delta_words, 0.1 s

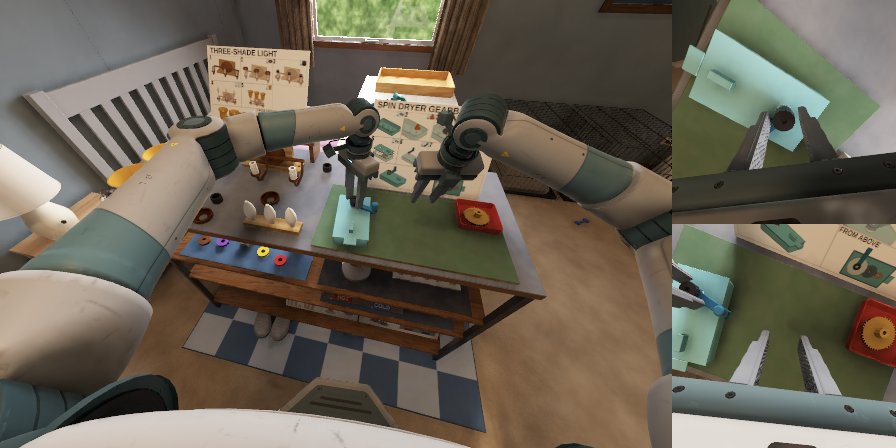R 240 417 467, 0 94 33, 100 0 0, 42. L 58 489 536, 0 100 0, -54 0 84, 42. Base. Camera 562, 0 75 66, 100 0 0

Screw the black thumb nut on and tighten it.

R right 0 L right 0 ccw 22 B500500500
